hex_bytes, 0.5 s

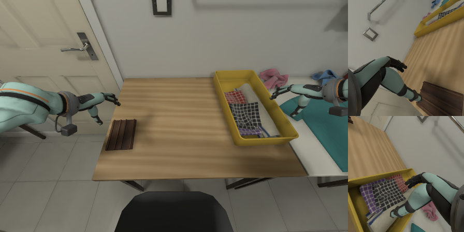R 395 347 302, -2 100 6, -41 -6 91, 73, tips 13 -4 104, 18 83 105, 3 82 105. L -229 351 273, 8 99 15, -50 17 -85, 74, tips 12 4 105, 18 -83 106, 3 -82 106. Base. Head 0 46. Camera 549, 0 81 59, 100 0 0

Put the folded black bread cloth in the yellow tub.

8596FE72A78480B7D10007FF7957F38018657F57FF86A8018188377BA8008008000007FF8557F28017A67F27FF7AE7FE800800800800800
